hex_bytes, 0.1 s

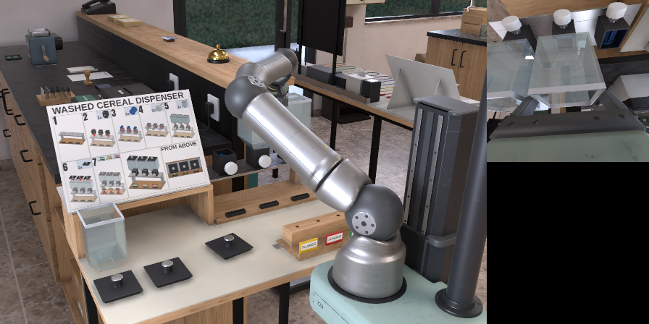R 51 473 1635, -30 76 57, -89 0 -47, 107. Base. Camera 809, 0 38 93, 100 0 0

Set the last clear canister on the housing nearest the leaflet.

7E8838765800800800076800800800
